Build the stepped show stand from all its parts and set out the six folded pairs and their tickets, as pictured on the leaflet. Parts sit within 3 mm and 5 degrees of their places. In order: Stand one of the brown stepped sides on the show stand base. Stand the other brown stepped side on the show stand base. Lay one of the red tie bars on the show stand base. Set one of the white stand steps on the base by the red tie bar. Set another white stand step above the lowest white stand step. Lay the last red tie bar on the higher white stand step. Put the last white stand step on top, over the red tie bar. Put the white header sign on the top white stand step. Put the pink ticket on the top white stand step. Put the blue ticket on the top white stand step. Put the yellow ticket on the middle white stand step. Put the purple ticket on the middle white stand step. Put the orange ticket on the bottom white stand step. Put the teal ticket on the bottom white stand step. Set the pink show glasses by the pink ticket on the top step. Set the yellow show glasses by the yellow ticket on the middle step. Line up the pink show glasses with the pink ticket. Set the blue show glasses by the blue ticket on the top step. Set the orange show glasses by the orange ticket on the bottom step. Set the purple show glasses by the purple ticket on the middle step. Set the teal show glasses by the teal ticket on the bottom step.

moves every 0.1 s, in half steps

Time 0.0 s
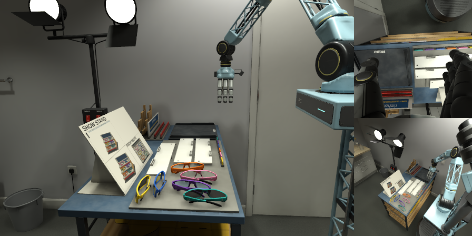C512 R570541576500600500479500402152t500408676i530590678m500590678r470590678e630393517

hold
R497498497500508500500t500503500i500497500m500497500r500497500
R493496491500522500500t500507500i500493500m500493500r500493500
R487494483500536500500t500510500i500490500m500490500r500490500
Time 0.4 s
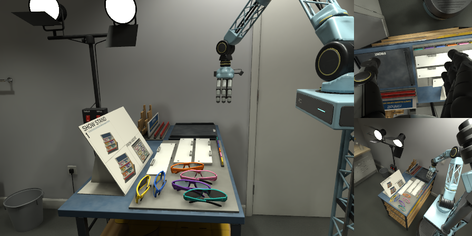C512 R569540575500600500468500405148t500413677i530584679m500584679r470584679e629393516

R483490477500550500500t500504500i500501500m500501500r500501500
R482488474500560500500t500508502i500497501m500497501r500497501
R481488472500564500500t500498499i500499499m500499499r500499499
R479490469500564500500t500501499i500497499m500497499r500497499
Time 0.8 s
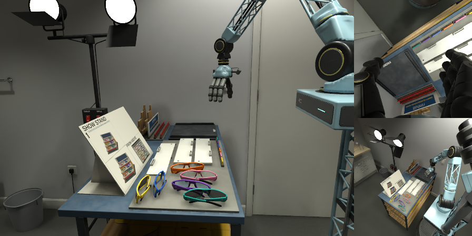C512 R564538569500600500429500429140t500418677i530581679m500581679r470581679e624390510

R479488471500564500500t500501499i500497499m500497499r500497499
R479488471498562499500t500507502i500496501m500496501r500496501
R481490472498562499500t500521504i500489503m500489503r500489503
R481490472500564500500t500500499i500499500m500499500r500499500
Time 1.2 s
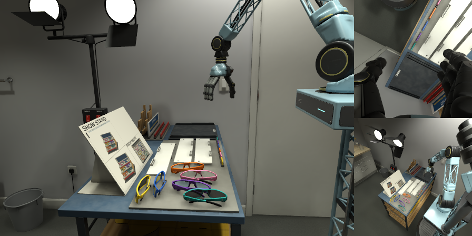C512 R560536563500600500404500471122t500428679i530574680m500574680r470574680e618387503

R481488472500564500500t500502500i500498500m500498500r500498500
R479488471500564500500t500509500i500494500m500494500r500494500
R478488473500564500500t500494498i500503499m500503499r500503499
R479488471500564500500
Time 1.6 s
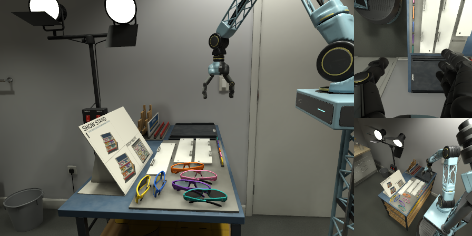C512 R555533557500600500402500520123t500427678i530574679m500574679r470574679e613385495

R479488471498564499500
R481488472498562499500
R480490473500562500500
R481490472500564500500
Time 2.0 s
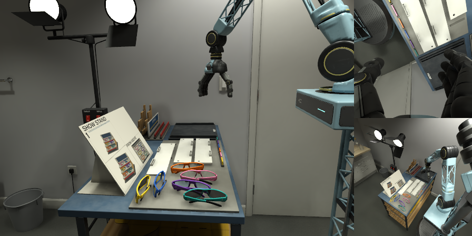C512 R551530550500600500423500564134t500420676i530578678m500578678r470578678e610384489

R479488471500564500500
R479488471500564500500
R479490471500564500500e494494476
R479490471500564500500
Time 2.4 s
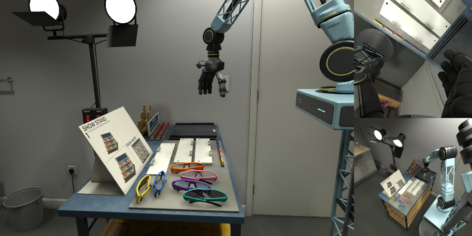C512 R546528544500600500463500593135t500420676i530578678m500578678r470578678e607382483

R481488472500564500500
R481488472500562500500
R480490473500558500500
R482492479500548500500
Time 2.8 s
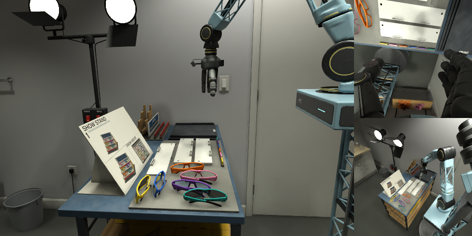C512 R542526538500600500508500600135t500420676i530578678m500578678r470578678e605381477

R488494485500536500500
R495496492500522500500
R497498497
hold
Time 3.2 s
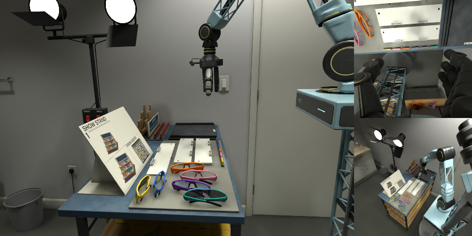C512 R540525536500600500522500598135t500420676i530578678m500578678r470578678e605381475

hold
hold
B500500502
B500500506
B501500512
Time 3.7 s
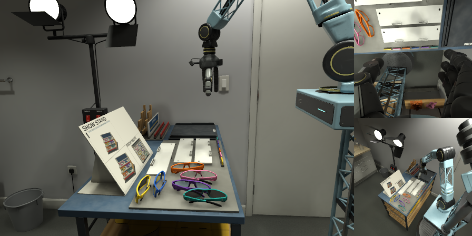C512 R540525536500600500521500598135t500420676i530578678m500578678r470578678e604381475

B501500518
B501500524
R501500498 B501500530
B501500535
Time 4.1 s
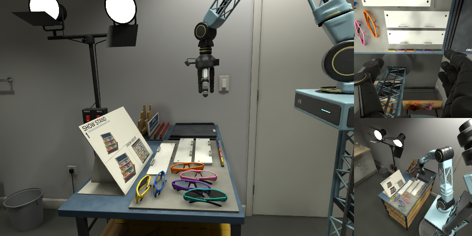C512 R533525527500600500514500599135t500420676i530578678m500578678r470578678e602381471

R499500497 B502500541
B502500546
B502500550
B502500555
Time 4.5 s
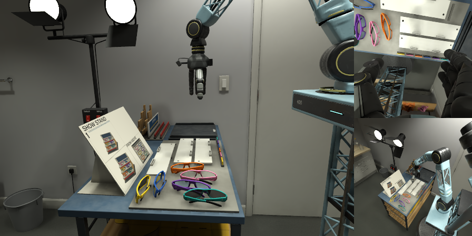C512 R522525509500600500500500600135t500420676i530578678m500578678r470578678e598381463

B503500559
R499500497 B503500563
B503500567
B503500570
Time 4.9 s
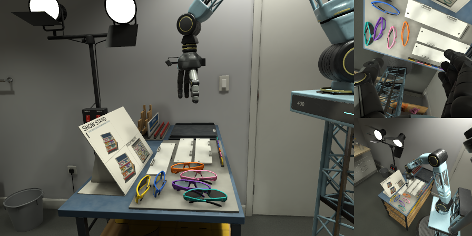C512 R511525481500600500481500598135t500420676i530578678m500578678r470578678e594381451

B503500573
B503500575
B503500577
B503500578
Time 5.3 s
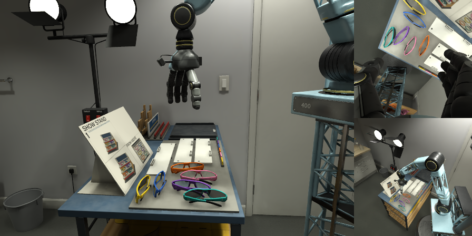C512 R506525447500600500459500591135t500420676i530578678m500578678r470578678e593381436

B503500579
B503500580
B504500580
B504500580
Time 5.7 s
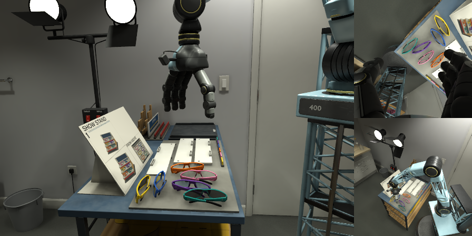C512 R508525409500600500438500579135t500420676i530578678m500578678r470578678e596381420

B503500579
B503500578
B503500576
B504500574
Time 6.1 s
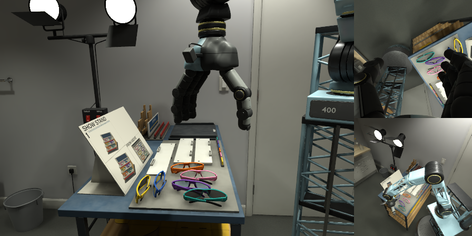C512 R520525375500600500421500562135t500420676i530578678m500578678r470578678e602381406

B504500571
B503500568
B502500565
B502500561
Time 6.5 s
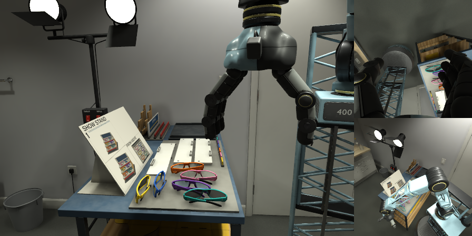C512 R536525347500600500410500544135t500420676i530578678m500578678r470578678e610381395

B503500557
B503500553
B502500548
R499498502 B502500543
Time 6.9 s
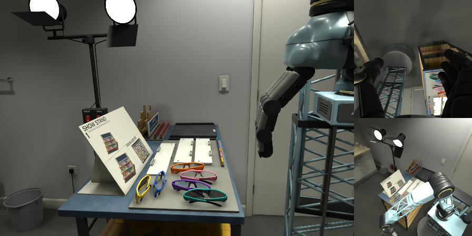C512 R553525328500600500404500529135t500420676i530578678m500578678r470578678e618381387

B502500537
R498500499 B501500532
B501500527
R499500502 B501500521
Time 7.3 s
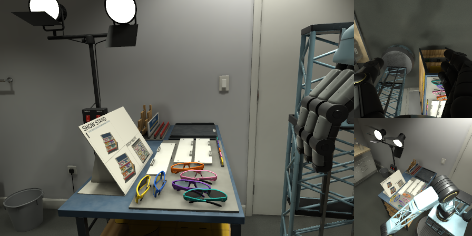C512 R564525318500600500402500519135t500420676i530578678m500578678r470578678e623381384

B501500515
R497500501 B501500509
B500500504
B494500501
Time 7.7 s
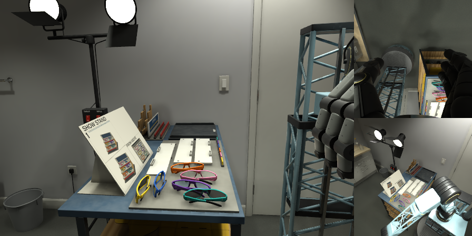C512 R568525315500600500401500515135t500420676i530578678m500578678r470578678e625381382

B486500502
B477500504
B469500506
B461500508
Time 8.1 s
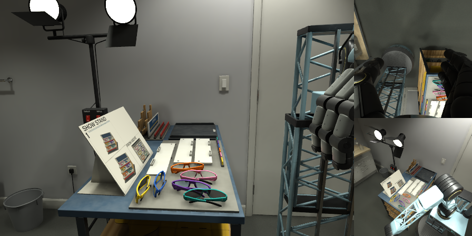C512 R571525323500600500401500514135t500420676i530578678m500578678r470578678e627381391

B453500510
B446500512
B441499514
B437499516
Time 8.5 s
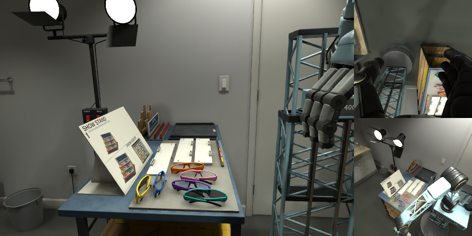C512 R578525343500600500401500510135t500420676i530578678m500578678r470578678e632381413

B434499515
B432499515
B431499515
B431499515
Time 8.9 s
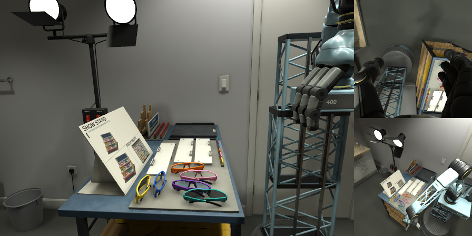C512 R587525369500600500400500506135t500420676i530578678m500578678r470578678e637381441

B433499515
B437499515
B441499513
B446499512
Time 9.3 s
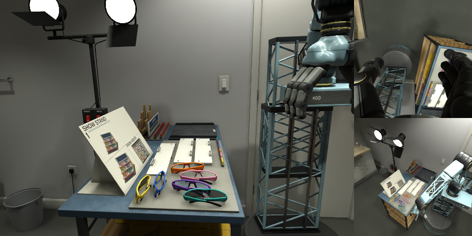C512 R594525394500600500400500501135t500420676i530578678m500578678r470578678e641381469

B452500510
B460500509
B468500509
B476500507
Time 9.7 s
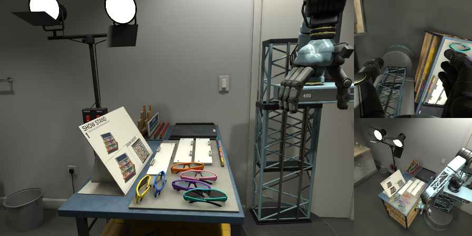C512 R598525410500600500400500498135t500420676i530578678m500578678r470578678e643381486

B485500503
hold
B499500498
B500500493
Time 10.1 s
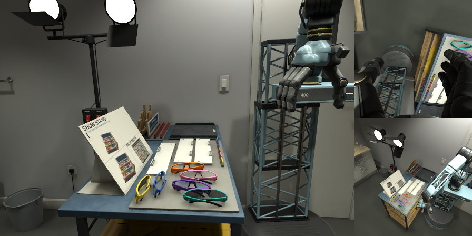C512 R598525414500600500400500498135t500420676i530578678m500578678r470578678e643381490

B500500486
B500500480
B500500475
R499500502 B501500469
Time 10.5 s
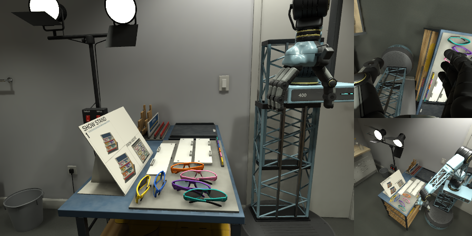C512 R591525417500600500400500504135t500420676i530578678m500578678r470578678e639381491

B501500464
B500500459
R498500499 B499500454
B500500449
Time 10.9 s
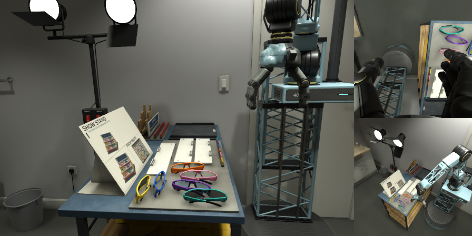C512 R575525427500600500401500516135t500420676i530578678m500578678r470578678e632381494

B500500444
B500500440
R499500502 B500500437
B500500434
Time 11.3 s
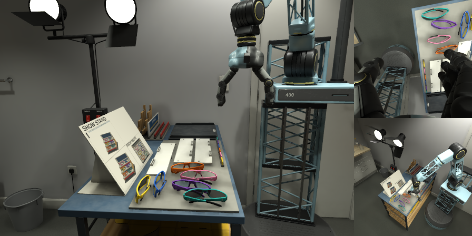C512 R554525445500600500406500533135t500420676i530578678m500578678r470578678e622381500

B500500431
B500500428
B500500425
B500500423
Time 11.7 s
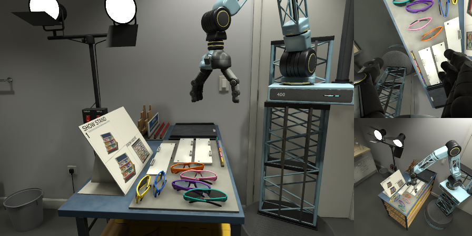C512 R533525471500600500415500553135t500420676i530578678m500578678r470578678e612381510

B500500422
B500500421
B500500420
B500500420
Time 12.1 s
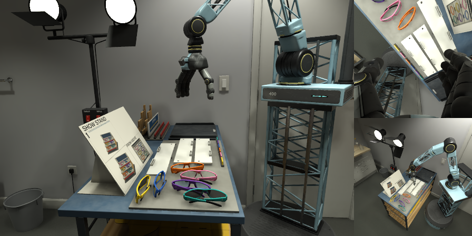C512 R517525503500600500431500572135t500420676i530578678m500578678r470578678e603381523

B500500420
B500500421
B500500422
B500500423
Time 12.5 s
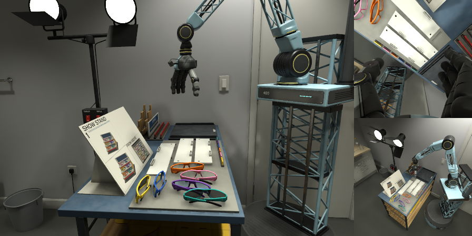C512 R510525539500600500450500587135t500420676i530578678m500578678r470578678e598381537

B500500425
B500500427
B500500430
B500500433
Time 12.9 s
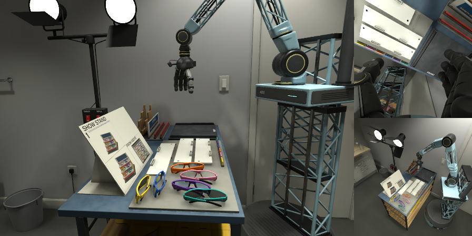C512 R511525573500600500471500596135t500420676i530578678m500578678r470578678e597381551

B500500436
B500500439
B500500443
B500500448
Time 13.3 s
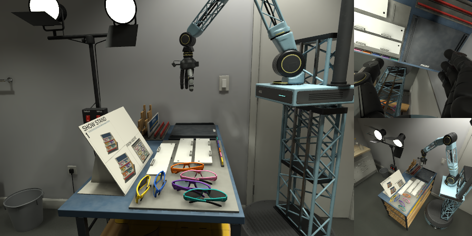C512 R518525601500600500489500599135t500420676i530578678m500578678r470578678e598381563

B500500453
R501500498 B500500458
B500500462
B500500468
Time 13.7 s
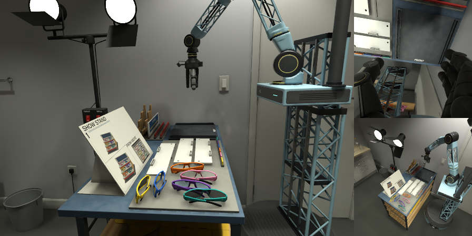C512 R526525619500600500502500600135t500420676i530578678m500578678r470578678e600381571

B500500473
B500500479
R499500497 B500500484
B500500490
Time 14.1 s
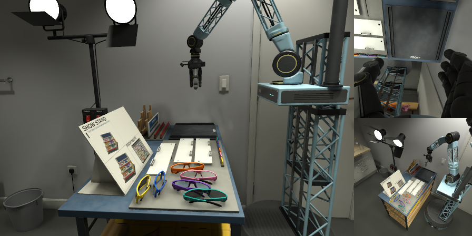C512 R531525628500600500509500600135t500420676i530578678m500578678r470578678e602381575

hold
hold
hold
R500504500
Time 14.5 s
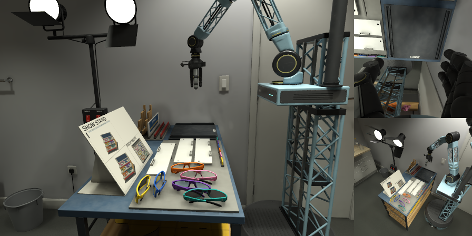C512 R531525629500600500510500600135t500420676i530578678m500578678r470578678e602381576

R500514500e500514500
R500530500e502532501
R500544500e500542500
R500552500e495544502
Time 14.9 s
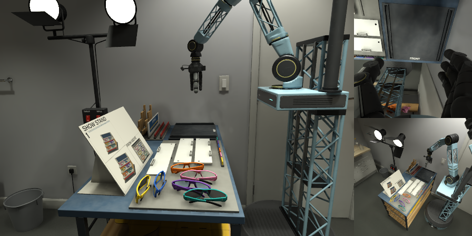C512 R531533629500600500510500600135t500420676i530578678m500578678r470578678e601387576

R500548500e495542502
R500542500e498540499
R502536501e503540499
R502538501e503540499
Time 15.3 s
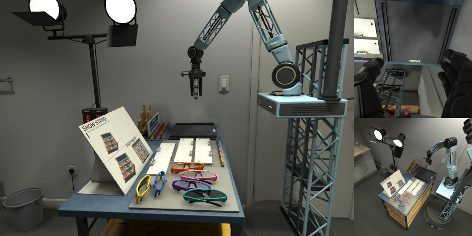C512 R531542629500600500510500600135t500420676i530578678m500578678r470578678e601396576

R500534500e505538498
R500520500e508530496
hold
hold
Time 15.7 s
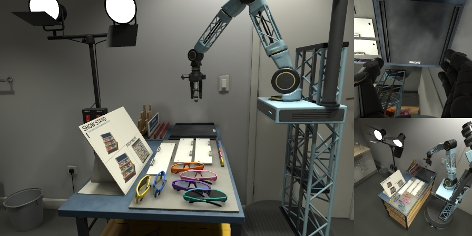C512 R531546629500600500510500600135t500420676i530578678m500578678r470578678e602402575

hold
hold
hold
R480490508
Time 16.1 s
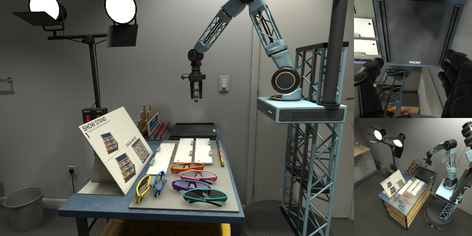C512 R531546629500600500510500600135t500420676i530578678m500578678r470578678e602402575

R457482518501500498500
R429488531499500496500
R405500540499500496500
R392510546499500496500
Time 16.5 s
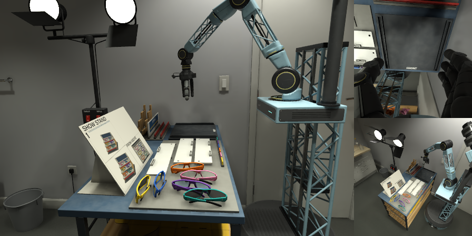C512 R514544636503600500510500600135t500420676i530578678m500578678r470578678e591408579

R391514547499500496500
R391514547499502496500
R391516547499502496500
R391518547
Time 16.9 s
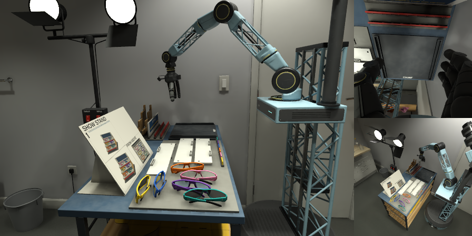C512 R490547646507600499511500599135t500420676i530578678m500578678r470578678e571423588

R395518547501500498500e427582543
R401516543501500496500e440586555
R406516540e444588554
R413516539501500498500
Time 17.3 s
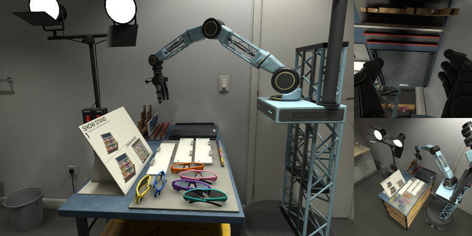C512 R468550656511599499511500599135t500420676i530578678m500578678r470578678e556442598

R424514534501500498500
R430516530501500498500
R438514529
R449516524500500500500
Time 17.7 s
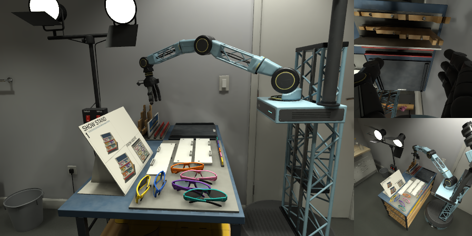C512 R453553662513599499511500599135t500420676i530578678m500578678r470578678e544464605

R456514520
R464514517500500500500
R472518513
R475520510
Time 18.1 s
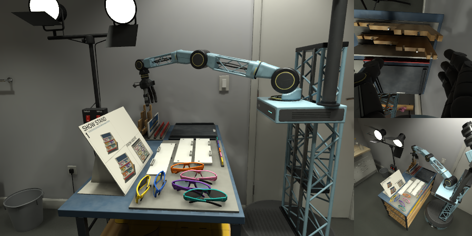C512 R446557665513599498511500599135t500420676i530578678m500578678r470578678e538484609

R483514506501500498500
R492508504
R499504502500500500500
R503498499
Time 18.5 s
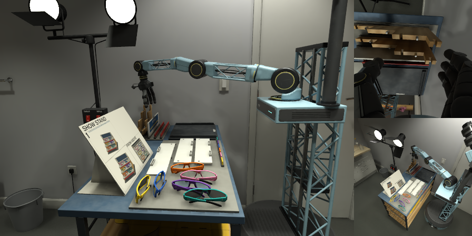C512 R445558666514599499511500599135t500420676i530578678m500578678r470578678e536499611

hold
hold
R500518500
R502538501
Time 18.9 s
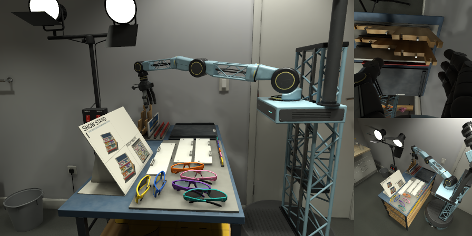C512 R445561666514599498511500599135t500420676i530578678m500578678r470578678e536497611

R502550501
R500552500
R500546500
R500540500
